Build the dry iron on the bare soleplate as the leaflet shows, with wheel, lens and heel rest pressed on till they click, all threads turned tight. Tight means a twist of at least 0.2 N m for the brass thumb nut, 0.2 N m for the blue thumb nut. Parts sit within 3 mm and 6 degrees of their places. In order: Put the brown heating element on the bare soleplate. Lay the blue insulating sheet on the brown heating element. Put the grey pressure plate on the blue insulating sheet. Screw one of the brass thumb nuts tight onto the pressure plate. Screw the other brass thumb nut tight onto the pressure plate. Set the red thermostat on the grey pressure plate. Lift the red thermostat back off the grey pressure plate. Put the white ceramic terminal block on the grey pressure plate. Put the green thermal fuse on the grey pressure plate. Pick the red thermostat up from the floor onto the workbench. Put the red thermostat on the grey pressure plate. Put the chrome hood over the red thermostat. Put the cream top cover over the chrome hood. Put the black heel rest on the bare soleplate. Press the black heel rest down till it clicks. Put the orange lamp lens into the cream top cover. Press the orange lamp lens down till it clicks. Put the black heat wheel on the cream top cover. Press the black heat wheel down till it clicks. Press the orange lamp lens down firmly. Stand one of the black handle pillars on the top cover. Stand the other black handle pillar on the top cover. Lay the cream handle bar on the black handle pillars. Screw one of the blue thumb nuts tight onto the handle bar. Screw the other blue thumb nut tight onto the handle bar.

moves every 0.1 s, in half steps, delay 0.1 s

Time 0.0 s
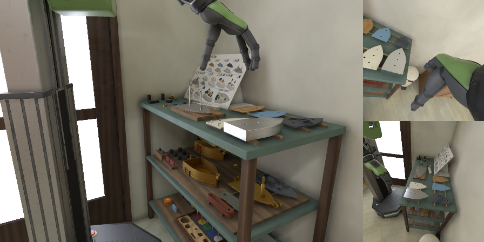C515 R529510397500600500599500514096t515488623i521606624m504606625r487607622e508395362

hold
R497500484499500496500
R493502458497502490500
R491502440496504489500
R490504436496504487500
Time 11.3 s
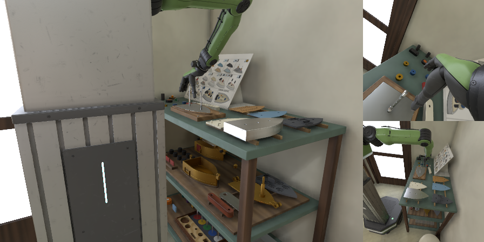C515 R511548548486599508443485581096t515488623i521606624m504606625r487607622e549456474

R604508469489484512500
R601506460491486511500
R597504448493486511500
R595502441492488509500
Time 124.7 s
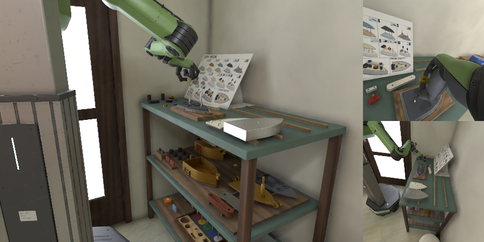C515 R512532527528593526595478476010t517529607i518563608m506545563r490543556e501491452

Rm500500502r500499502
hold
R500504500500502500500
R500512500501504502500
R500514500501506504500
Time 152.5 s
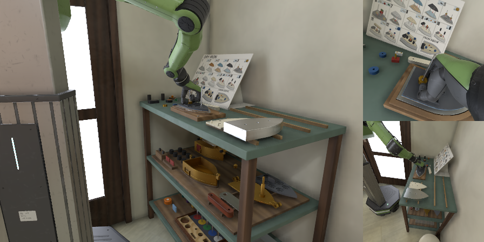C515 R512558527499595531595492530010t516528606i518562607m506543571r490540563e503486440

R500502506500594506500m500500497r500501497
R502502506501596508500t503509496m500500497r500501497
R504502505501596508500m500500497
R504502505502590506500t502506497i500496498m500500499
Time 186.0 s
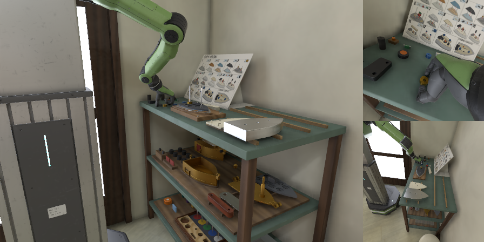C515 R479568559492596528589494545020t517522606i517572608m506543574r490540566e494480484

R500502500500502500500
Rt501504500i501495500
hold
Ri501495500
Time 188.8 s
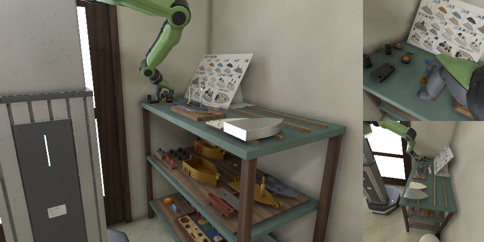C515 R476557557492595529585491552010t518529607i518563609m506545564r490543558e498462497

R454432466508518487500t500503498
R461434468507516489500t500504498i501493497m500500499r499500499
R468440472508512491500t500505497i502492496
R476450478506510494500t500506497i502491496r500500498
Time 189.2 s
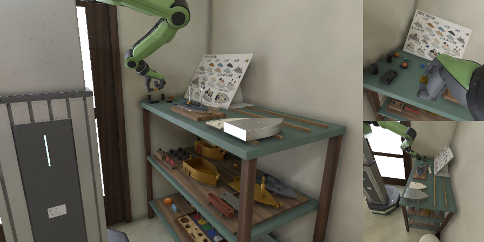C515 R468545551503594535589482542010t518529607i518563608m506545564r490543558e498464496

R483460485505508494500m500500499
R489478491
hold
hold
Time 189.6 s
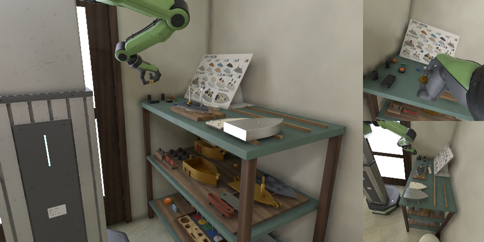C515 R464536548508592537590477536009t518529607i518563608m506545563r490543556e498465496

hold
hold
R500500500
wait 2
R500496500
R500482500e499484498
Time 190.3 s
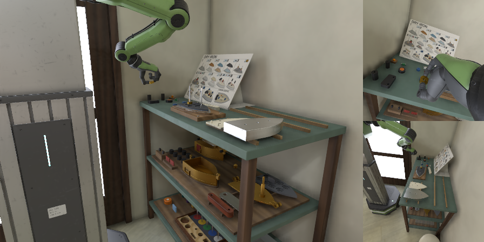C515 R464536548508592538590477536009t518529607i518563608m506545563r490543556e498465496

R500466500e499468498
R500456500e500456500
R500458500t500504498i501493497e500458500
R500470500t500502498i500495498e499468498
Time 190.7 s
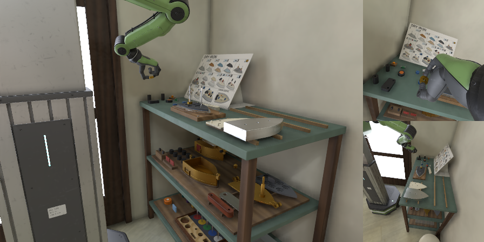C515 R464528548508592538590477536010t518529607i518563608m506545563r490543556e498457496

Rm500500501r500500501
Rr500500502
Rm500500502
hold
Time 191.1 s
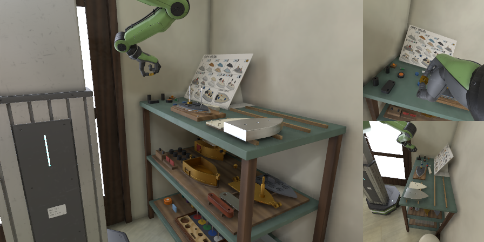C515 R464527548508592537590477536010t518529607i518563609m506545564r490543557e498455496

hold
B501500498
B509500488
B522499471
R499500503 B535499453
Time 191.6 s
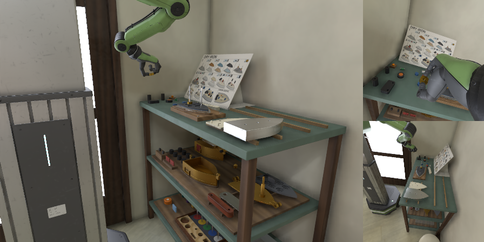C515 R466526548509592538591477534010t518529607i518563609m506545565r490543558e498455495

B543498443
R499502503 B547497438
B545498440
B537498452
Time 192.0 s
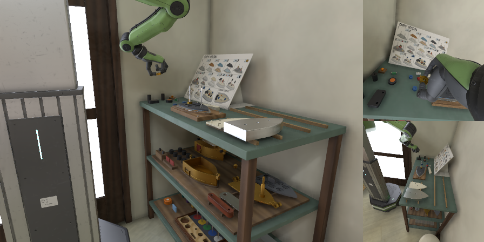C515 R477526551515592535596477518010t518529607i518563609m506545565r490543558e499455493

B524499468
R499498498 B510500485
B500500491
B495500479
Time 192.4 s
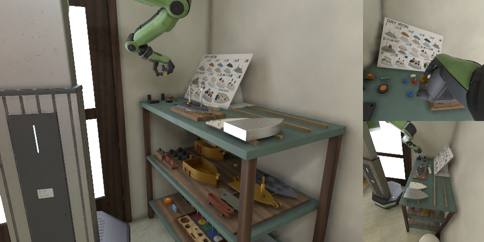C515 R482527552518592533597477510010t518529607i518563609m506545565r490543558e500455491

B493500461
R501500497 B491500446
B489500437
B488500431
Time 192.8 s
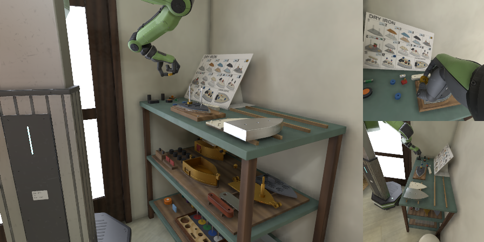C515 R492527535522592531597477498010t518529607i518563609m506545565r490543558e503455470

R499498496 B488500429
B489500430
B490500436
B492500446
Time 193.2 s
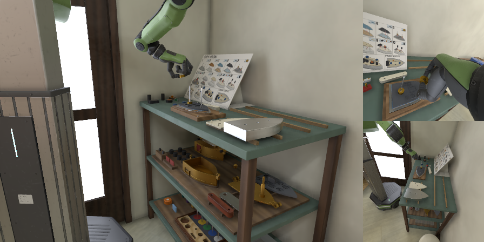C515 R505526505528592526595477478010t518529607i518563609m506545565r490543558e503455441

B493500460
R499500503 B496500476
R499498504
R500498506
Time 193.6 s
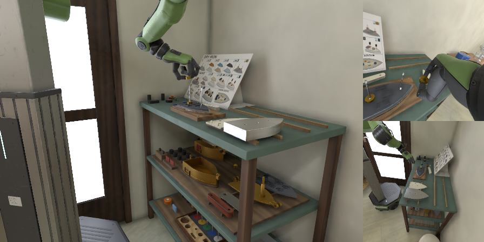C515 R510526489531592523592477468010t518529607i518563609m506545565r490543558e501455428

hold
hold
hold
R499500498
